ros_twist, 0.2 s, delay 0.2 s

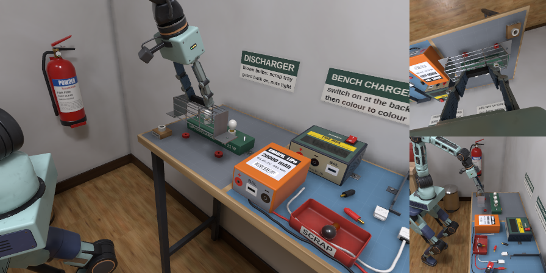R 500 44 188, 38 16 -91, -38 93 0, 59. Base. Camera 271 -541 417, 34 80 -49, 92 -38 3

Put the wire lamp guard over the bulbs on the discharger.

twist: {linear: {x: 0.150, y: 0.110, z: 0.010}, angular: {x: -0.03, y: 0.00, z: -0.01}}
gripper: {position: 0.054}
cmd_vel: {linear: {x: 0.000, y: 0.000}, angular: {z: 0.00}}
